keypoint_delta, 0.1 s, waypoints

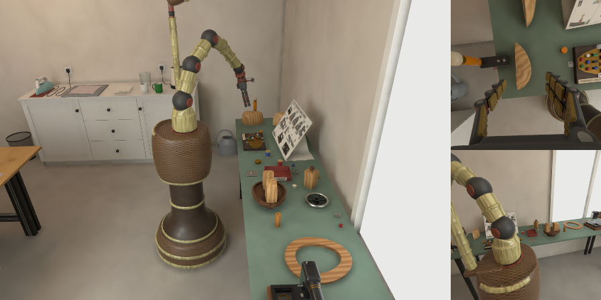R 147 895 2411, 23 97 -1, -6 0 -100, 88. Base. Camera 1083, -1 48 88, 100 3 0

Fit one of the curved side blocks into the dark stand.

R503512501499499483501499518 B500500500
